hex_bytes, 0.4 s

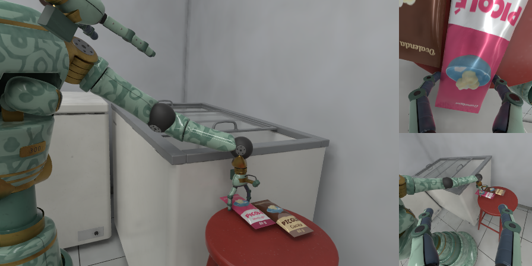R -108 -27 368, 32 41 85, 88 20 -43, 83, tips 0 -50 96, 0 49 97. L 143 389 725, 5 100 -7, -79 0 -61, 66, tips 0 40 97, 0 -37 97. Camera 1142, 1 24 97, 100 -6 0

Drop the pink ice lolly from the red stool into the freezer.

80080080080080080000080080080080080080082280568B8008008006308007E17F28008177F9
